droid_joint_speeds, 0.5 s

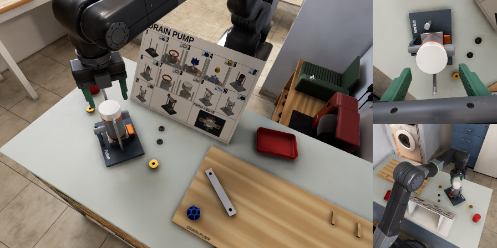R joints 11 53 46 0 81 -64, 699 -184 212, 0 1 -100, -80 60 1, 74. Torso joints 539. Base. Camera 962 153 646, -55 -22 -80, -48 88 9

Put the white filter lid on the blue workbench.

[0.02, 0.02, 0.00, 0.00, -0.02, -0.02, 0.32, 0.000, 0.000, 0.000, 0.000]
